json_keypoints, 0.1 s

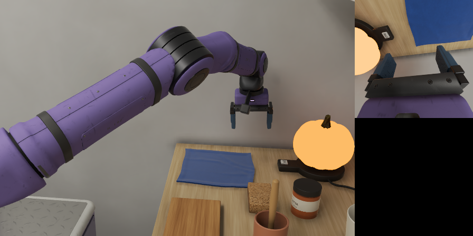R 737 607 146, 7 10 -99, -100 3 -7, 94. Camera 639 -560 617, -10 92 -37, 99 11 1
{"arm": {"points": [728.7, 594.3, 265.3, 794.0, 604.8, 150.0, 680.3, 608.7, 142.4]}}

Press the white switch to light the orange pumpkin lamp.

{"arm": {"points": [722.3, 595.4, 269.8, 787.1, 605.7, 154.3, 673.3, 609.6, 147.1]}}
